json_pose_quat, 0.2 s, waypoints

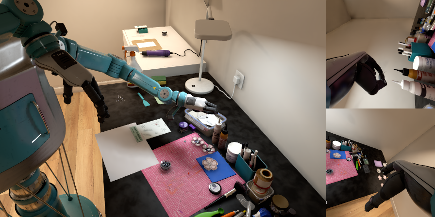R 404 71 443, 0 0 -100, 100 0 0, 96, tips 15 -12 123, 21 106 124, 4 106 125. L 594 546 178, 71 49 -50, -69 38 -62, 0, tips 17 -38 106, 19 -53 107, 6 -44 69. Camera 771 -201 754, -40 69 -60, 87 50 0
{"right": {"position": [0.404, 0.071, 0.443], "rotation": [0.000, -0.707, -0.707, 0.000], "gripper": 0.096, "thumb": [0.015, -0.012, 0.123], "index": [0.021, 0.106, 0.124], "middle": [0.004, 0.106, 0.125]}, "left": {"position": [0.594, 0.546, 0.178], "rotation": [0.500, -0.555, 0.663, -0.047], "gripper": 0.000, "thumb": [0.017, -0.038, 0.106], "index": [0.019, -0.053, 0.107], "middle": [0.006, -0.044, 0.069]}}

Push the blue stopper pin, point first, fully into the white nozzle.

{"left": {"position": [0.598, 0.549, 0.178], "rotation": [0.523, -0.502, 0.688, 0.005], "thumb": [0.018, -0.039, 0.105], "index": [0.019, -0.052, 0.107], "middle": [0.006, -0.043, 0.070]}}
